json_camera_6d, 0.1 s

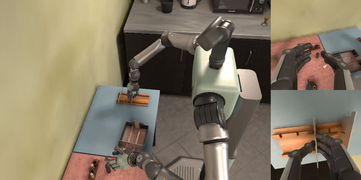R -22 49 1811, -7 68 73, -98 -17 7, 0, tips 0 -8 145, 23 7 146, 0 7 147, -23 7 147. L -118 345 1200, -69 14 71, 49 -64 59, 26, tips 0 23 145, 23 -21 146, 0 -21 147, -23 -21 146. Base. Camera 2208, -5 -69 -72
{"right": {"position": [-0.022, 0.049, 1.811], "rotation": [-0.173, 0.713, -0.680, -0.982, -0.174, 0.067], "gripper": 0.000, "thumb": [0.000, -0.008, 0.145], "index": [0.023, 0.007, 0.146], "middle": [0.000, 0.007, 0.147], "ring": [-0.023, 0.007, 0.147]}, "left": {"position": [-0.118, 0.345, 1.200], "rotation": [-0.536, -0.759, -0.369, 0.492, -0.636, 0.594], "gripper": 0.026, "thumb": [0.000, 0.023, 0.145], "index": [0.023, -0.021, 0.146], "middle": [0.000, -0.021, 0.147], "ring": [-0.023, -0.021, 0.146]}, "base": [0.000, 0.000, 0.000]}

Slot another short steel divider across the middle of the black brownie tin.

{"right": {"position": [-0.022, 0.048, 1.810], "rotation": [-0.173, 0.713, -0.680, -0.982, -0.175, 0.066], "gripper": 0.000, "thumb": [0.000, 0.022, 0.124], "index": [0.023, -0.008, 0.138], "middle": [0.000, -0.010, 0.138], "ring": [-0.023, -0.011, 0.137]}, "left": {"position": [-0.118, 0.345, 1.199], "rotation": [-0.536, -0.760, -0.369, 0.492, -0.636, 0.594], "gripper": 0.027, "thumb": [0.000, 0.023, 0.145], "index": [0.023, -0.020, 0.146], "middle": [0.000, -0.021, 0.146], "ring": [-0.023, -0.021, 0.146]}, "base": [0.000, 0.000, 0.000]}
